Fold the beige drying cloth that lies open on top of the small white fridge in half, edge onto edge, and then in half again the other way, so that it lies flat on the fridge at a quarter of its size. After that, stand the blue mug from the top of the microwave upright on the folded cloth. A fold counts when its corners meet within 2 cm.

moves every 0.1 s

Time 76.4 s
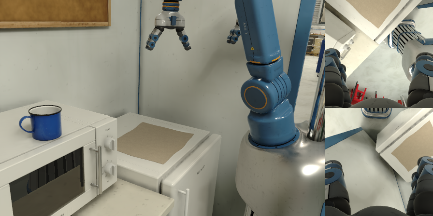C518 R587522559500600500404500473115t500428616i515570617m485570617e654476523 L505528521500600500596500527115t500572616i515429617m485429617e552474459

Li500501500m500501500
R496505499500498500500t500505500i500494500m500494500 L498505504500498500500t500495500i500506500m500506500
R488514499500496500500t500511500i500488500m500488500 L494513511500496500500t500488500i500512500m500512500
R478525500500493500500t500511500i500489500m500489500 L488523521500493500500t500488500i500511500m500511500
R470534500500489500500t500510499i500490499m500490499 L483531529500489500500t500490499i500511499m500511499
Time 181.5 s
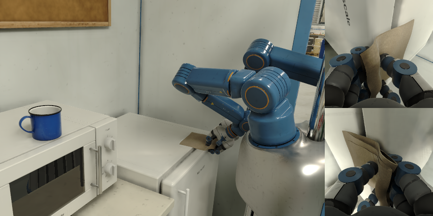C518 R571640572434570526557570457003t500488617i515514620m485514622e589534525 L560640554443570543434430526004t500509617i515482618m485483618e525561531

Rt500501499 Lt500491493i500509495m500510495
R499495500499500499500t500509494i500490498m500491496 L499496500499500499500t500485488i500515492m500516492
R496488501498499496500t500516489i500485495m500486493 L496488500498500496500t500484487i500516492m500517491
R493481502496499494500t500521485i500481492m500482490 L493481501497501494500i500515492
R490476503495499493500i500482491 L491476503495502492500
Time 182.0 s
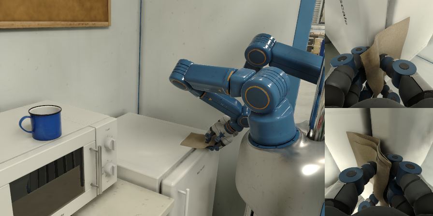C518 R569635573437574523561566455002t500488618i515512620m485511621e591527524 L559635555447574542430434529001t500508616i515484618m485485618e521555528

R489473504494499491500 L490473504494502491500
R488472504494498490500 L488472504494501491500
R486472505495498491500 L485472505495501491500
R483472507495499492500e513477499 L483472507496501492500
R480472508496499493500e508485497 L480473508496501493500
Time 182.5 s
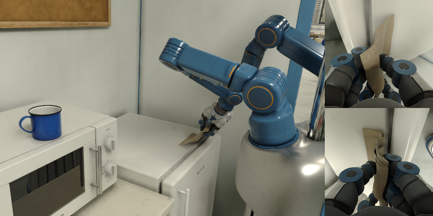C518 R561620575450586514572550451002t500487618i515512620m485511621e598511524 L551620557462585535421450536001t500508616i515484618m485485618e511534512

R478473509496499493500e501493493 L477473509496501493500
R476474510496499493500e493502489 L476474509496502493500
R475475510496499493500e488509488 L475475510495502493500
R474477510495499493500e487515492 L473476511496501493500
R473480511495499493500e488520499 L472479512496501493500
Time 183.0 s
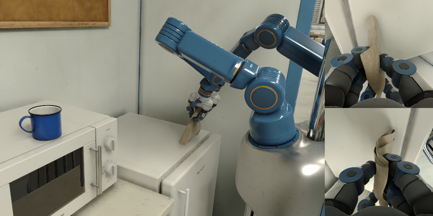C518 R547606581462592507579536450002t500487618i515512620m485511621e595513519 L538606562475592529416464541000t500508616i515484618m485485618e508517495

R472484511e490521504 L471483512
R471487512500501500500 L470487512500500501500
R470490512502501504500 L470490512502499504500
R470493513503501505500 L470494512503499505500e497502495
R470496513503501505500 L470496512503499505500e496505496
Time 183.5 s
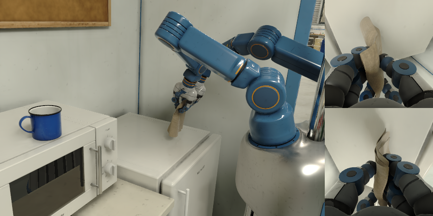C518 R531600587462592507579536450002t500487618i515512620m485511621e591523522 L521600569474592529417463541000t500508616i515484618m485485618e508515489

R470498513503501505500 L470498512503499505500
R470499513503501506500 L470498513503500505500
R471498513503501506500 L471498513503500505500
R473498512503500505500 L473499511503499504500
R478499509503500504500 L478499509503499503500
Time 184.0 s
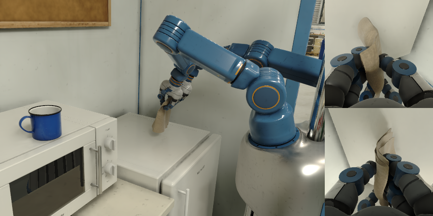C518 R515599593454588512574546451002t500487618i515512620m485511621e591537530 L505599575466588533420454538000t500508616i515484618m485485618e506517489

R485499506 L486499505502500503500
L494499501
L499499500
hold
hold
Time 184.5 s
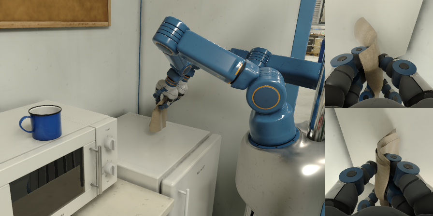C518 R511599594452587513573548451002t500487618i515512620m485511621e592543534 L501599576464586535421452537000t500508616i515484618m485485618e506518489

hold
hold
hold
hold
hold
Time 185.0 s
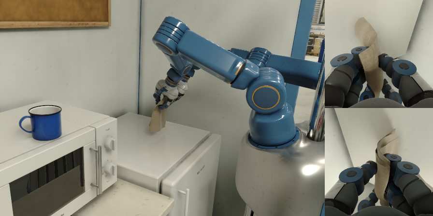C518 R511599594452587513573548451002t500487618i515512620m485511621e592543534 L501599576464586535421452537000t500508616i515484618m485485618e506518489

hold
hold
hold
hold
hold
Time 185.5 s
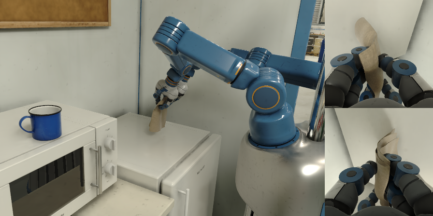C518 R511599594452587513573548451002t500487618i515512620m485511621e592543534 L501599576464586535421452537000t500508616i515484618m485485618e506518489

hold
hold
R501508499 L501508499500500499500
R503516498499500499500t500520486i500485491m500483491 L503516498499500498500t500485488i500514492m500513492
R507519495498500498500m500484492 L507518495498500498500t500486490m500512493e495512502
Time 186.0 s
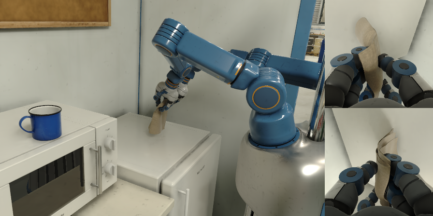C518 R512602594453587513574547451002t500487618i515512620m485511621e592544534 L501602576465587534420453538001t500508616i515484618m485485618e505520490

R511517493498500497500t500519487i500486492m500485492 L511516493498500497500i500513493
R515513490498499496500 L515514490498501496500t500487490
R517512489497499495500t500519488i500487493m500486493 L517512488498501495500i500512493
R517512489497499495500 L517512489497501495500t500487491m500511494
R516513490498499496500t500518488m500487493 L516513490497501496500
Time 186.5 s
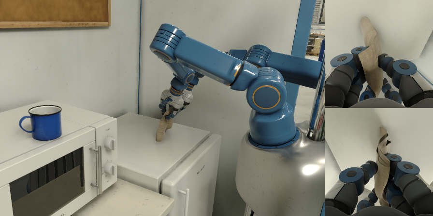C518 R520610590459591508577539450002t500487618i515512620m485510620e590540529 L509610571472591531417461540001t500508616i515484618m485485618e504524490

R514512491 L515513491i500512494
R514512492 L514512491
R513511492 L512511492t500488491
R511510493 L510510493
R506506496 L506506496
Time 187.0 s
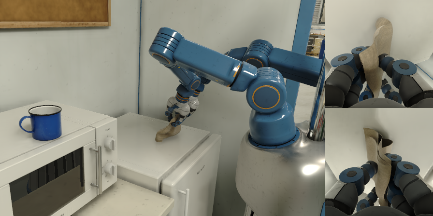C518 R527617586461592507578537450002t500487618i515512621m485511621e589535524 L516617567474592530417463541001t500508616i515484618m485485618e503527491

Li500511494
hold
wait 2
R502489498498500497500t500519486i500485491m500484491 L503489498499500497500t500485490i500513493m500512493
R505479497497500494500t500520486i500484491 L505479497497501495500t500485489i500513492m500513492e502486492
R507471495496499493500 L507472495495501493500e503483490
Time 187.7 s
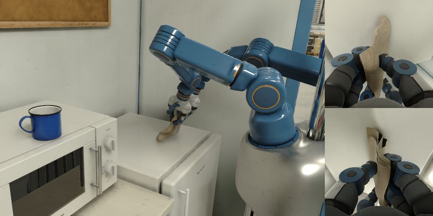C518 R528613585465594505580533450002t500488618i515512620m485511621e589533524 L518613567478593528416467542001t500508616i515484618m485485618e504524490

R509469494495498492500 L509469494495501492500
R514470491494498491500 L515470491494502490500
R521475487493498489500 L521475487493502489500
R528482483491498486500 L527483483491502486500
R533490479490497483500 L533490479490503484500e496505493
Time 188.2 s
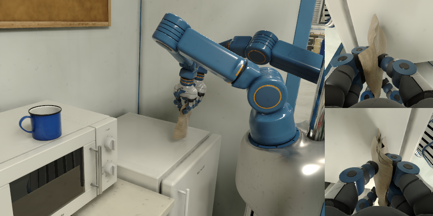C518 R536600580481598495585514450002t500488618i515513621m485511621e590526522 L526600562495598519413486547001t500508616i515484618m485486618e506516484

R535494479489497483500m500483491 L535495478490503483500
R535497478489497483500 L535497478489503483500
R535503478490497483500 L534502479489503483500
R534510479490497484500 L533509479490502484500
R531517481490498485500 L530516481491502485500
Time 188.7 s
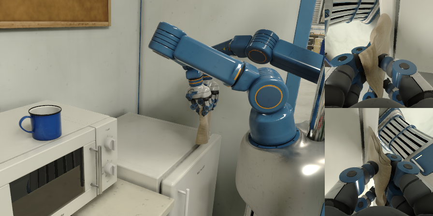C518 R555598569513596477586478455002t500488618i516513621m485511621e590526520 L545598551527596500417523551000t500508616i515484618m485486618e503523483

R527522483491498486500 L527521483492502486500
R525526485492498487500 L524525485492502487500e491536506
R521528487493498488500 L520527487493502488500
R515530490494498490500 L515530490495502491500
R510531494496498493500 L510530494496501494500
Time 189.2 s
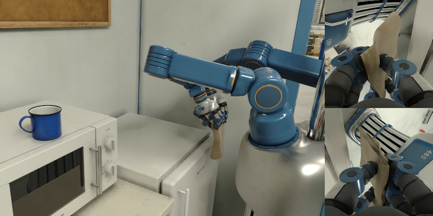C518 R569613561539585465578449464001t500488618i516513621m485511621e587537521 L559613543551585485429551549000t500508616i515484618m485486618e499540487

R506530497497499496500 L505530497497501496500
R502529499498500497500 L502528499498501497500
R501525499499500498500 L500525499499500498500
R500520499499500499500 L499520499500500498500
R500511499 L500511499500500499500
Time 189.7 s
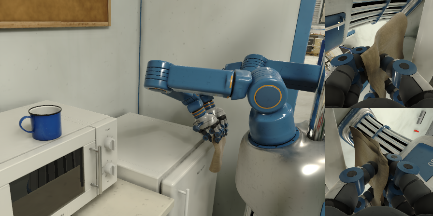C518 R571627561544581462576444467001t500488618i516513621m485511621e587549525 L561627543555581482432557547000t500508616i515484618m485486618e498552490

hold
R500500500
hold
hold
hold
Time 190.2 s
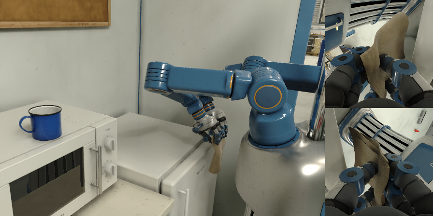C518 R571629561544581462575444467001t500488618i516513621m485511621e587550525 L561629543556581482433557547000t500508616i515484618m485486618e498552490

hold
hold
hold
hold
hold
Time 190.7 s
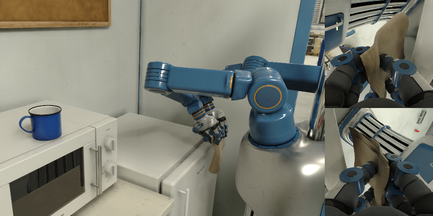C518 R571629561544581462575444467001t500488618i516513621m485511621e587550525 L561629543556581482433557547000t500508616i515484618m485486618e498552490

hold
hold
R495504503e500500501 L495504503e500506499
R490509506501500501500 L489509506501500501500
R487511510 L486511508501500502500
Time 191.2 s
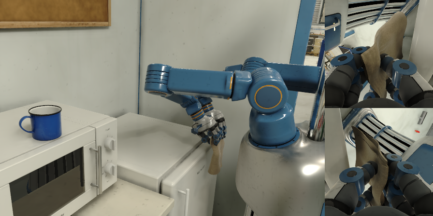C518 R568631562543582462576444466001t500488618i516513621m485511621e588552527 L558631544555581482432556548000t500508616i515484618m485486618e498554490

R487511510501500501500 L486511508501500502500
R488510508502501503500 L487509508502499503500
R487508508503501505500 L487508508503499504500
R486506509504501507500 L486505508504499507500
R486504509505502509500 L486503509505499509500
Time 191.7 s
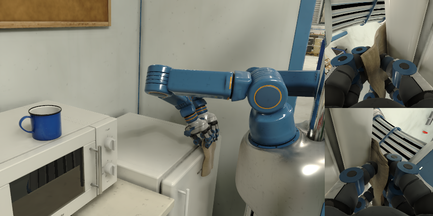C518 R561636566537586465579451463001t500488618i516513621m485511621e593562534 L551636548549586486428549549000t500508616i515484618m485486618e499554491

R485502509506502510500 L485502509506499510500
R485501508506501509500 L485502508506498509500
R486502508506501509500 L486501508506498509500
R486502509505502509500 L486501508506499509500e500492499
R486500509505502508500 L487501508505499508500
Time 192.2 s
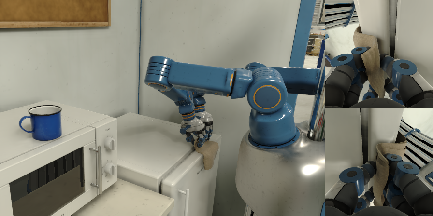C518 R553637571520594473585469457002t500488618i515513621m485511621e591557533 L543637553533594496419530551001t500508616i515484617m485486617e499548492

R487500508505501508500 L487500508505498507500
R487500507505501508500 L487499508505499507500
R487501508505501507500 L487500507505499508500
R488501508505501507500 L488500507504499508500
R488501508504501507500 L489500507504499506500
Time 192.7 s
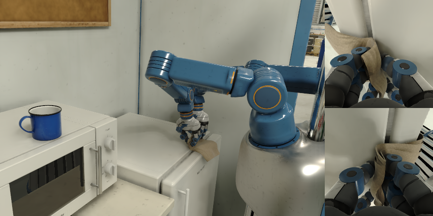C518 R546636575507598481587485453002t500487619i515513621m484510621e591554532 L536636556519598505415514551001t500509616i514483618m485486617e500544493

R491501505 L491501505503499504500
R497502502501500502500 Lt500484488
hold
hold
hold
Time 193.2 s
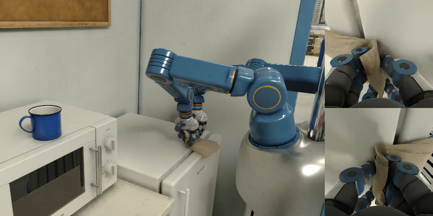C518 R544636576502599483588490453002t500487619i515512620m484510621e590553532 L534636558516599507414510550001t500508616i514484617m484486617e500543493

hold
hold
hold
Rt500520486i501486492m500485492 L500500500t500485489i501513493m500511493
R500501500t500507494i501497497m500497498 Lt500498496i501503498m500501498
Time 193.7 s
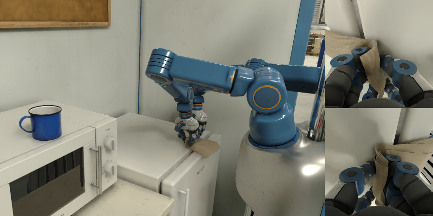C518 R544636576502599483588490453002t500487619i515512620m484510621e590553532 L534636558516599507414510550001t500509616i514484617m484486617e500543493

Rt500488498i501517499m500516500 L500499500t500517501i501485501m500485501
R500500500t500470499i500530498m500531498 Lt500535501i501477501m500472501
R501498499t500467498i500531497m501532496 L501498500t500534500i501477501m500473501
R501496500t500478498i500522498m501524497 L500496499t500524499i500482500
R502493503t500489498m500515497 L498492495i500488499
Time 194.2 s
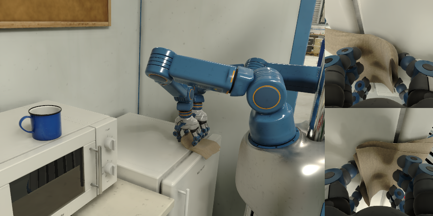C518 R544635576502599483588490453059t500458617i515539618m485538619e590553531 L534635557516598507414510550058t500542617i515462618m484461618e500542492

R505490508501501501500 L495490491500500501500i500493499
R508488511501501502500m500504499 L492488487501500502500
R510488514501500503500 L491488483500500503500
R515490517502500503500 L490489475498499504500
R521492519503501504500 L491492469497499506500e500482483
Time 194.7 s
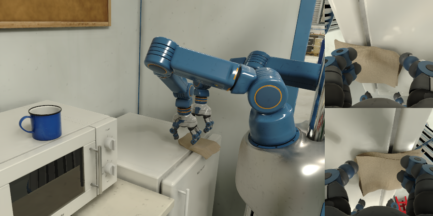C518 R550630584497599485587495452065t500455616i515543617m485543617e592546533 L529629547510599506413506549065t500545616i515457617m484457618e500533485

R526496517504501506500e503478500 L497497465497500508500e501483487
R529500512504501508500e503474498 L506502464496501511500e504485498
R531505504506502511500 L518509468497501515500e505495514
R531508497507503513500 L527515474499500517500e505510528
R530511491507502513500 L531517479500500517500e505525537
